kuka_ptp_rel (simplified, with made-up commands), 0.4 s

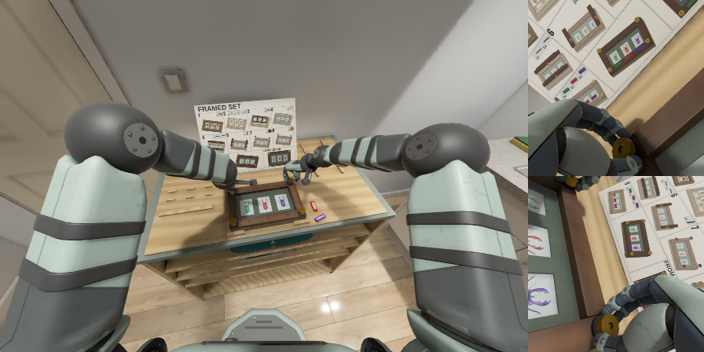R joints 122 11 16 83 -8 -17 -47, 604 -110 914, -1 0 -100, 69 72 -1, 18, tips 11 24 104, 21 53 106, 5 56 105, -8 34 55. L joints 131 -5 22 102 31 5 23, 563 127 911, 0 0 -100, -96 -29 0, 19, tips 15 -23 104, 20 -54 105, 5 -55 105, -8 -34 54. Torso joints 718. Base. Head 0 47. Camera 134 -2 1450, 68 0 -73, 0 -100 0

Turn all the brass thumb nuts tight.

R: PTP_REL {A1 2.77, A2 -9.32, A3 8.34, A4 6.38, A5 32.71, A6 15.02, A7 44.83}
R: GRIP(1.3)
R: SET_thumb({thumb_x 1.1, thumb_y 5.8, thumb_z -2.9})
R: SET_index({index_x -0.4, index_y -2.9, index_z -1.4})
R: SET_middle({middle_x 0.1, middle_y -3.3, middle_z -1.4})
R: SET_ring({ring_x 0.0, ring_y 0.0, ring_z -2.3})
L: PTP_REL {A1 -0.98, A2 12.78, A3 -10.02, A4 -2.79, A5 -34.94, A6 -7.27, A7 -53.17}
L: GRIP(1.8)
L: SET_thumb({thumb_x -1.5, thumb_y -4.7, thumb_z -1.6})
L: SET_index({index_x -0.3, index_y 3.0, index_z -0.6})
L: SET_middle({middle_x -0.1, middle_y 2.7, middle_z -0.9})
L: SET_ring({ring_x 0.0, ring_y 0.0, ring_z -2.2})
